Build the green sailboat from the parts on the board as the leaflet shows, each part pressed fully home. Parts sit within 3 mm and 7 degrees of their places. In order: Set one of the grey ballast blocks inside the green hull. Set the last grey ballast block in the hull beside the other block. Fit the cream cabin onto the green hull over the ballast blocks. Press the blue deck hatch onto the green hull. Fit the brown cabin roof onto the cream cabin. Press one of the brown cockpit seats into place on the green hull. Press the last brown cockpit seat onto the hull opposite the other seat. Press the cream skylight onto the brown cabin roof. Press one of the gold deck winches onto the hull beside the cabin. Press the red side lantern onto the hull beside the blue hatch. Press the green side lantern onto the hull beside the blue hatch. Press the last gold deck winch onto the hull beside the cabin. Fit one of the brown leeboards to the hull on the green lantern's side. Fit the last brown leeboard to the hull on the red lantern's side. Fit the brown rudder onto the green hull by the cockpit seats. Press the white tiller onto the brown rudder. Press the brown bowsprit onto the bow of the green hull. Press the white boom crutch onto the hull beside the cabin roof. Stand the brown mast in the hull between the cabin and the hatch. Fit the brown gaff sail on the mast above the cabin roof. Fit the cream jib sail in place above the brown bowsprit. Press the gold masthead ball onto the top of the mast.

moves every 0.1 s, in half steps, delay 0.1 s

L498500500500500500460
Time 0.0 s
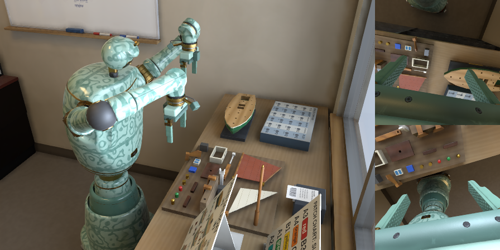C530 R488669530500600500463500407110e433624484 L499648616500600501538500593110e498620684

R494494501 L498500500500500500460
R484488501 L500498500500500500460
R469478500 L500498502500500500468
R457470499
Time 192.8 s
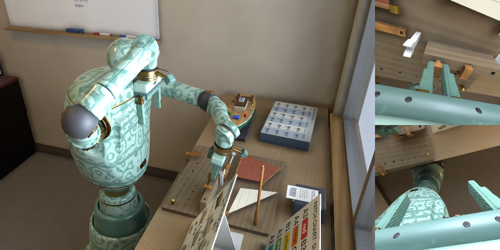C530 R468632499500600500468500405110e429608446 L522712523480598506467499406015e520661591

L509434547
L514438572
L516444589
L518452602502500502500
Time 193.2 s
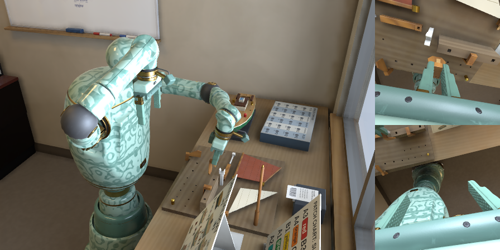C530 R468632499500600501468501405110e429608446 L524701531481598506467499406015e523657600

L519460606
L518468610
L520474610502498502500
L520478612e494490601
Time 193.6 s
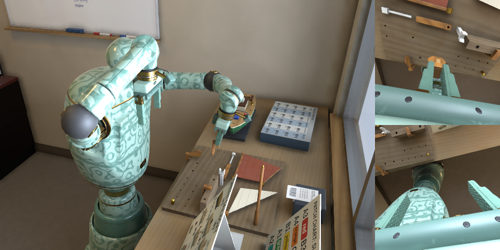C530 R468632499500600501468501405110e429608446 L529692555480598506467499406015e527650626

L520482612
L520484612
L520486612
L520490612
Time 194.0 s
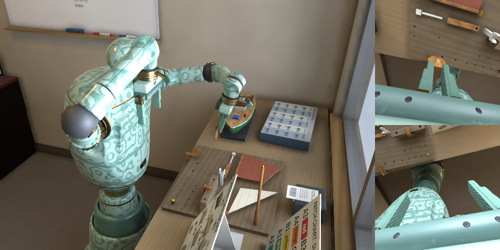C530 R468632499500600501468501405110e429608446 L534688578480598506468499405015e523648646

L520492612
L521494615
L521496615
L522500613
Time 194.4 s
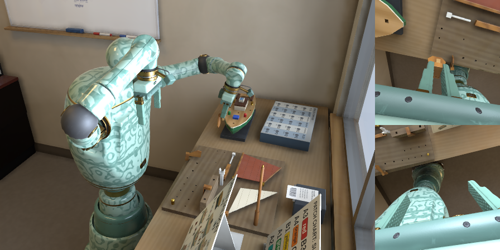C530 R468632499500600501468501405110e429608446 L538686601479598506468499405015e514645664

L522502613
L522504613502500502500
L520506612
L520510610
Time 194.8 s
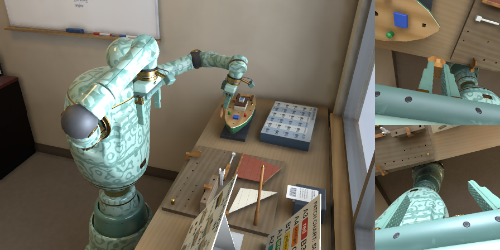C530 R468632499500600500468501405110e429608446 L543687625478597506468499405015e505644676

L520514610
L520518610
L520522610502498500500
L520528602
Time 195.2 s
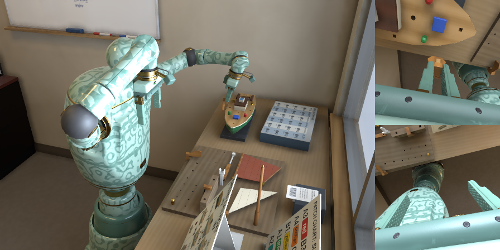C530 R468632499500600500468501405110e429608446 L548690647478597506468499405015e497646683

L520534594
L517538579
L512540564
L509542545
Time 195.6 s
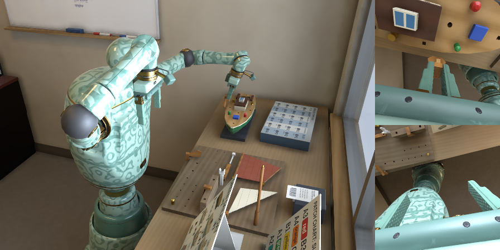C530 R468632499500600500468500405110e429608446 L551696664478597506469499405015e495648685

L506540530
L503532517
L501522506
L500512502
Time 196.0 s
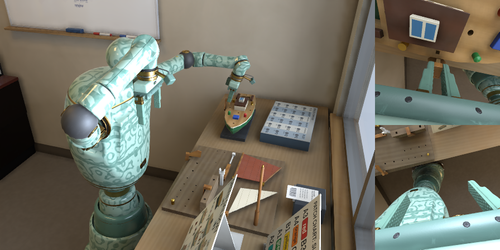C530 R468632499500600500468500405110e429608446 L553705671478597507469500405015e494650686

hold
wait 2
L500500500
L504502499
L507504497
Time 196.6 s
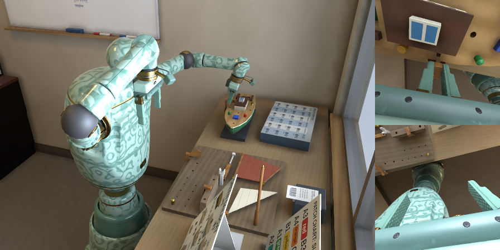C530 R468632499500600500468500405110e429608446 L553706671478597507469500405015e494651685

L507506497
L504506499500502498500
L502508500
L500510500
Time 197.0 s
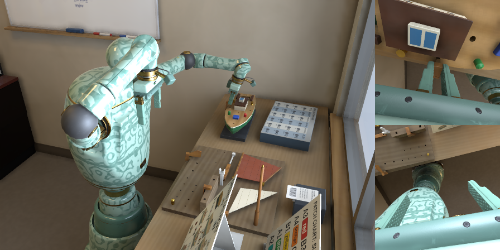C530 R468632499500600500468500405110e429608446 L555708671479597507468500405015e495651685

L498510500
L498510500
L500512500
L500510500
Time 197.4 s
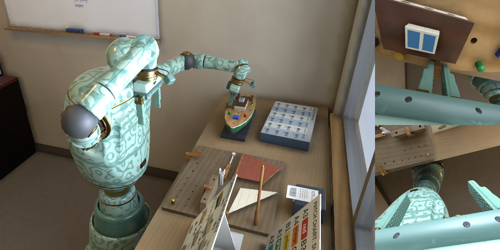C530 R468632499500600500468500405110e429608446 L554710671479597507468500405015e495651685

L500510500
L500510500
L500512500
L500508500
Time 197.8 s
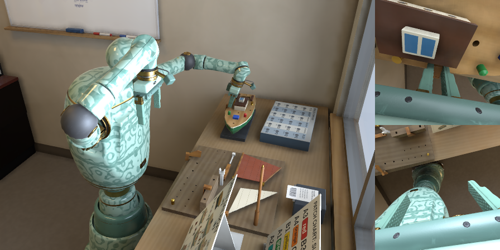C530 R468632499500600500468500405110e429608446 L554712671479597507468500405015e495652685

hold
hold
L500500500500500500510
L500500500500500500508
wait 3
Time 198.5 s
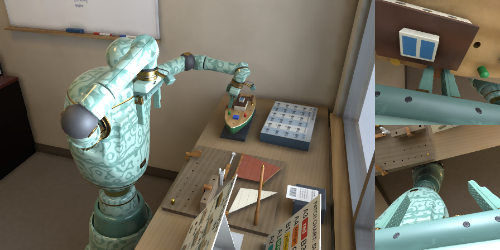C530 R468632499500600500468500405110e429608446 L554713671479597507468500405016e495652685

hold
hold
hold
L500488500
L505472497
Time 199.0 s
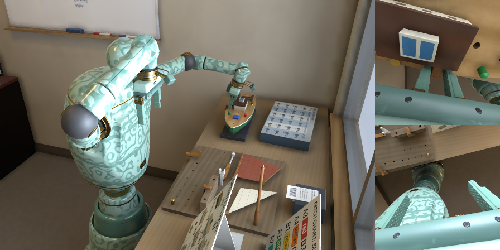C530 R468632499500600500468500405110e429608446 L555713671479597507468500405023e495652685

L506452489500504500500
L504440480500510500500
L497434463500520500500
L495436446498528498500
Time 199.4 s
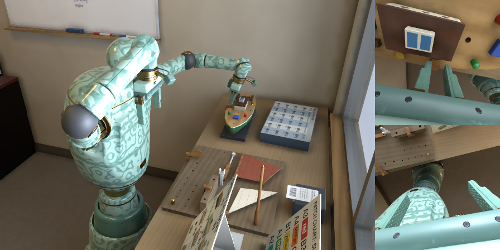C530 R468632499500600500468500405110e429608446 L556703668479597508464500407023e496649684

L491444433498536498500
L489456432498538498500
L488464430498538500500
L488470430498538500500
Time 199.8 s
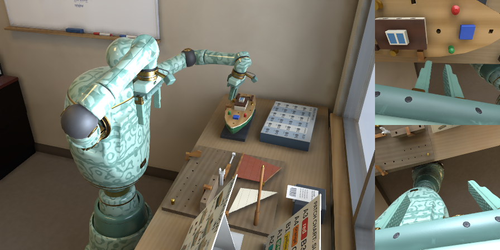C530 R468632499500600500468500405110e429608446 L554692655484598512441500419023e498645682

L487476432498538500500
L487480432498538500500
L485482432496538499500
L485484432496538497500
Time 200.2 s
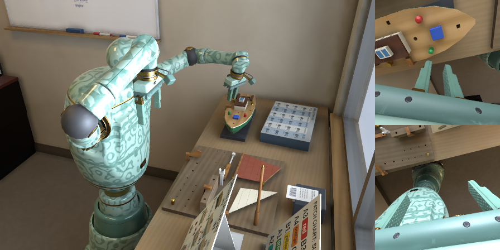C530 R468632499500600500468500405110e429608446 L551687640488598515421500439023e502642678

L485486432496538497500
L485488432496538499500
L485490432498538500500
L485492432498538500500
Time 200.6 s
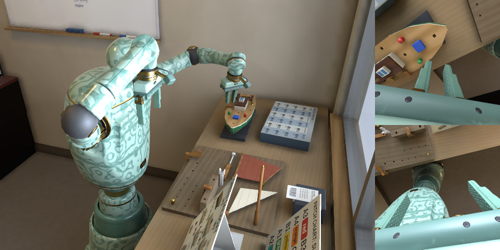C530 R468632499500600500468500405110e429608446 L548685626494599516407500463023e506640673

L485494432496540499500
L483494431496538501500
L483496431496538499500
L483496431496538499500
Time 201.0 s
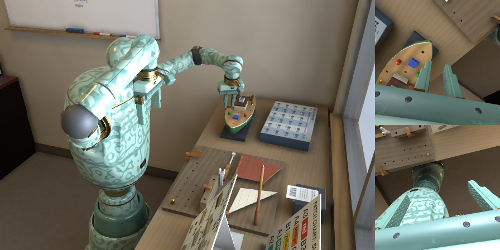C530 R468632499500600500468500405110e429608446 L544684611498599515400500490023e511638666

L485498432496538499500
L483498431498538502500
L484500429498538502500
L484500429496540501500
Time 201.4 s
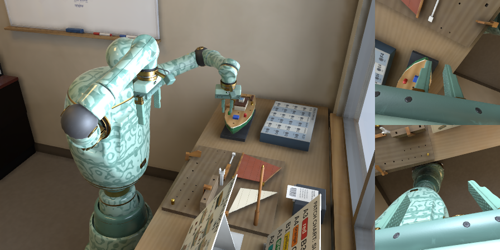C530 R468632499500600500468500405110e429608446 L541683597502599513402499518023e517637657

L483502431496540501500
L483502433496538499500
L483502431498538502500
L484502429498538502500
